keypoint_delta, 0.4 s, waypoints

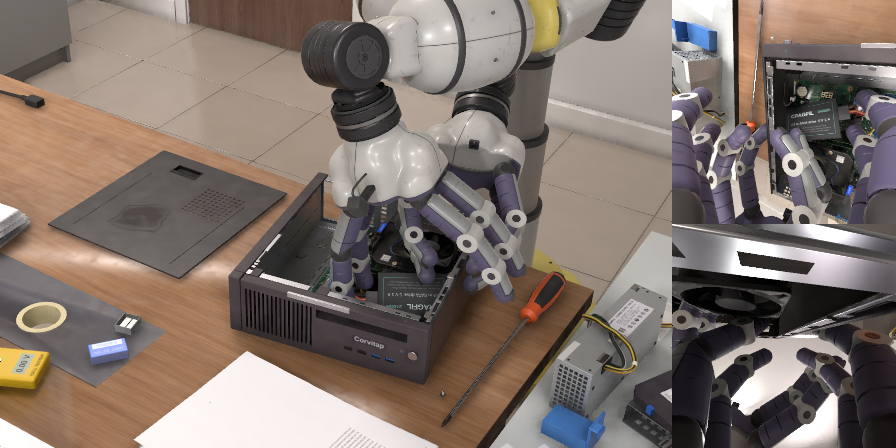R 178 827 1159, -21 50 -84, 98 5 -21, 39, tips 29 -33 234, 29 32 234, -29 32 234, -29 -32 234. L 144 833 1130, 36 92 -13, -85 38 37, 202, tips 30 116 234, 29 -115 234, -29 -115 235, -29 115 235. Camera 930, 1 55 84, 100 -2 0

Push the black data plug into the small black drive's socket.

R500500500496500501505500499t500500501i500500500m500500500r500500500 L499499501503498498494503498t500500500m500500500r500500500
